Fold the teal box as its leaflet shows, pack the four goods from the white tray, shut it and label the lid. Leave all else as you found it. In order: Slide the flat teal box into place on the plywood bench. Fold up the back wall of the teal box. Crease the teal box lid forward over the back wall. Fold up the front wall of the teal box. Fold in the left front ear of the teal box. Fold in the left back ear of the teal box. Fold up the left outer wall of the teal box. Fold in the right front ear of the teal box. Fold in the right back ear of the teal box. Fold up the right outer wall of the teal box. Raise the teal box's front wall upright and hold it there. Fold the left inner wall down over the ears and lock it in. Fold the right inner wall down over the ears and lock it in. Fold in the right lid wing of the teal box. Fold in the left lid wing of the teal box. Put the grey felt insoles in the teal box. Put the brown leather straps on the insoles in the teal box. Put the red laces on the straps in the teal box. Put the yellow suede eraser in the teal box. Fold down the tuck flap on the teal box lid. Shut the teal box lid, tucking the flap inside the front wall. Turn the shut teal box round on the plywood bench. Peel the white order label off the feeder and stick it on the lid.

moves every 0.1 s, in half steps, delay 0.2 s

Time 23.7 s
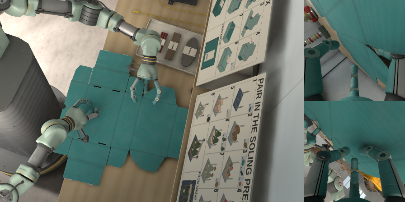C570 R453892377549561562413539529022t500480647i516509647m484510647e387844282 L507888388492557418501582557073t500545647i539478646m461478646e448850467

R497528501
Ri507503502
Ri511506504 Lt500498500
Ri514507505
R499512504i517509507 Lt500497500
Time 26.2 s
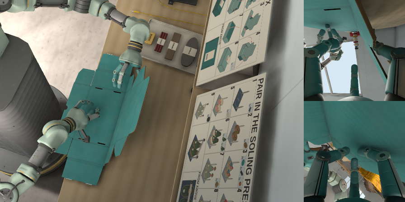C570 R453894378549561562413540529022t500480647i516510647m484510647e387845283 L482874397471534411594526479073t500544646i539478646m461478646e439855485

L439524527476536426500
L440530525478534426500
Ri535519503 L440538525478530426500t500497500
L443542522481528430500
Ri534518502 L449542520484522438500t500498500
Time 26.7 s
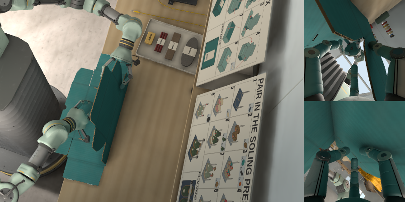C570 R453894378549561562413540529023t500480647i517511648m484510647e387846283 L471879402467536413587477457072t500542646i539478646m461478646e432858492

L462534515487516452500t500498500
Ri533517502 L483514506495506481500
L506490496503498510500
L528470485511488537500t500498499
L542458480516482556500t500499499
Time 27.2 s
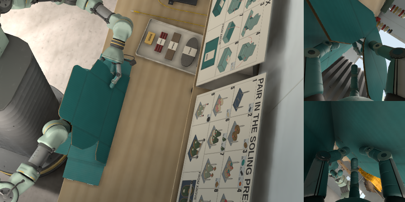C570 R453893378549561562413541529023t500480647i517510647m484510647e387846283 L465884405469539413573452452072t500543647i539478646m461478646e427860497

Ri532517503 L551456475519476566500
L555458475521472571500t500501500
L554464472523468572500
Ri532516503 L554468472523466572500
L553474470524464570500
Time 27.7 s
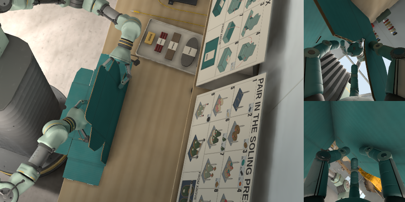C570 R453894378549561562413540529023t500480647i517510647m484510647e387846283 L474877401466535413592491461073t500544646i539478646m461478646e435857490

L553478470524462568500e526494457
Ri531516503 L551484469525462566500
L548490472524462564500
Ri531515503 L540492475521466554500t500500501
L532496480517472544500
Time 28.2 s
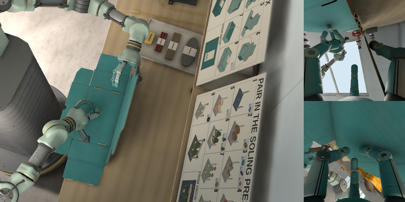C570 R453894378549561562413540529023t500480647i517510647m484510647e387846283 L485874396472535410592537486073t500544646i539478646m461478646e440855483

L519496486
Ri530515503
L504498495502496505500t500500499
hold
Ri530515503 L499498497
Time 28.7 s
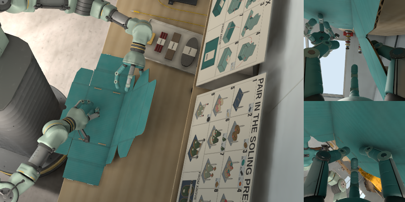C570 R453894378549561562413540529023t500480647i517510647m484510647e387846283 L489873394476536410584555500073t500545647i539478646m461478646e441854481

hold
L499498502503500499500
Ri530514503 L506498517512500496500
L517498537523498492500
L528500565539498483500
Ri530515504 L536504588553498476500
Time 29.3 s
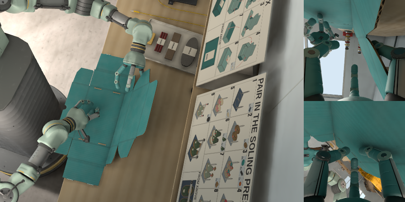C570 R453894378549561562413540529023t500480647i517510647m484510647e387846283 L490873395477538411584554501073t500545646i539478646m461478646e442853482

L536512603565502468500
L526516612570506459500
L500510612567518452500
R494520493 L467498609562532447500
R494504493e501494496 L435486601555546444500
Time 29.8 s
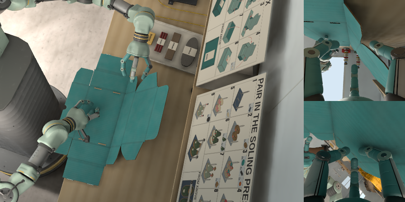C570 R453894378549561562413540529022t500480647i516509646m484510647e387846283 L496877412486571431592535517073t500545646i539478646m461478646e444839492

R495484491500502504500 L411482587550556447500
R502472486497508514500 L397490551544564451500
R509468473492516529500 L389500513539570457500
R521476463488528545500i518509502 L386512478537574461500
R531486454483536558500i510504501 L385520460536576465500
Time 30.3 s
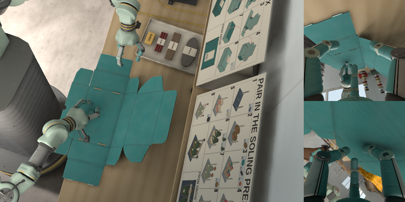C570 R454891377548563561412537530033t500480647i530516650m484510647e389841282 L483876430499592462600498493073t500545646i539478646m461478646e439828506

R537494450479540567500i502500501 L384524451536578465500
R540498449478542571500i496497500 L384526446535578467500
R537498450478542571500i488493499 L381528441534578464500
R536498454479540567500i481491497 L379528436534574464500
R532508459483534558500i482491496 L375528419532566463500
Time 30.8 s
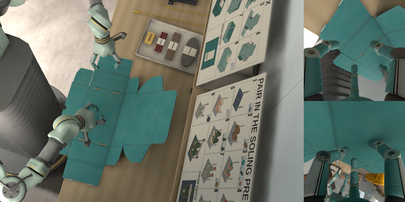C570 R460891368531585542413508549038t500480647i538520651m484510647e401827288 L462881423508598484581484444073t500545646i539478646m461478646e444827499

R526518467488528547500 L374528401528556462500e585484301
R518526477492518529500 L381526389522542461500e587440253
R510528487496510516500i497499499 L393524386517530464500e568404215
R505530493 L406528395513520467500e534392203
R501530496 L419542407510516470500e491412212
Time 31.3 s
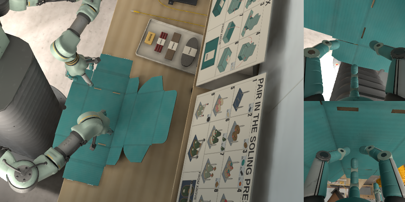C570 R465894361508595530425486565024t500480647i518510647m484510647e409823297 L441886406528596496549482415073t500545646i539478646m461478646e459822463

R500528500 L436554429508510475500e466440258
L460560456505506483500e460466326
L487554478500502489500e469474395
R497518503i502498501 L515536489497502490500e480472442
R497518503499500502500t500497502 L532516491497502490500e489468470
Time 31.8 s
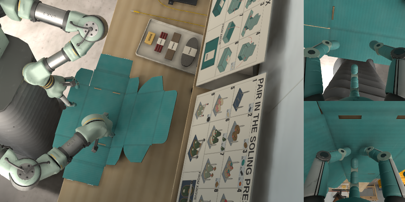C570 R466897360508595529426486566021t500483645i515511646m484510647e410824298 L428895390544590499538480410073t500545646i539478646m461478646e456810418

Rt500496502 L539502490498502488500e493464480
Rt500495502i503497501 L536496491497500490500e496470490
Le496482494
Rt500494503i505497502
Rt500493504
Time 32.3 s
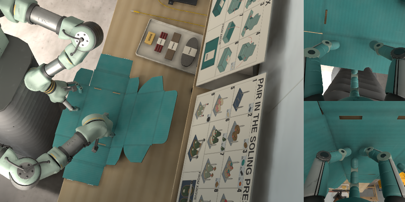C570 R466897360507596529426486566020t500483645i515510646m484510647e410824299 L434898388550587497536476410073t500545646i539478646m461478646e454804413

Ri506498502
Rt500492504i506498502
Ri507498502
Rt500491504
Rt500490504i508497503
L503500503
Rt500489505i509497503 Lm501500501
hold
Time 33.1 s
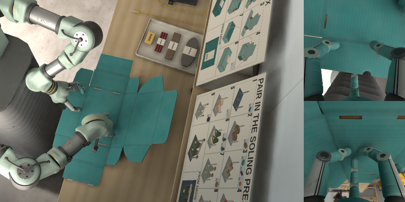C570 R466897360508596528426486566020t500483646i515510646m484510647e410824298 L435898388551586497536476410074t500545646i539478646m461478646e454804413

Rt500489505 L503500503
Rt500488504i510499502
hold
Rt500487504
Ri510500503
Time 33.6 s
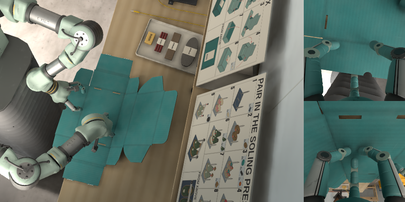C570 R466897360508596528427486566020t500482646i516508646m484510647e410824298 L435898389551586497536476410074t500545646i539478646m461477647e455804414

Rt500487504i510500503 L499486502
Rt500486504 L499466502499500497500m501500499e497466497
L502446501
Rt500486505i511501504 L507430499
Rt500486505i511502504 L517426496501500498500
L531426493
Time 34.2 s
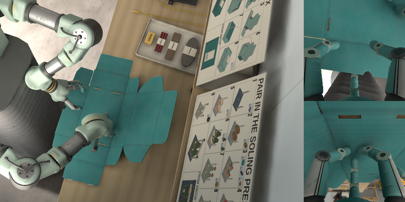C570 R466897360507596529427486566021t500481646i516508646m484510647e410824298 L436892389552585496535475410074t500545646i539478646m460477647e454798414

Rt500486505i512503505 L543432489
Ri512504505 L557440486m504503499
Ri513505505 L567452484m506505499
Ri513506505 L575464481m508508499
Rt500488504i514506506 L580480478m510510499
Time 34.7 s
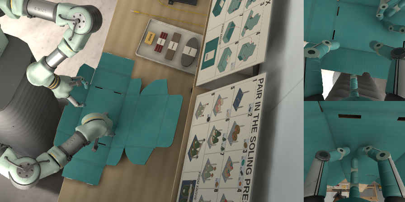C570 R466896360508596528426486566021t500480647i515507645m484510647e410824299 L443880387552585497535475410079t500545646i539478646m456471646e455786422

Ri514507505 L583494477498500499500m511512499
L575506479m511513499
L568514482m511513498
Rt500489504i513507505 L539510490
L507500499m509510498
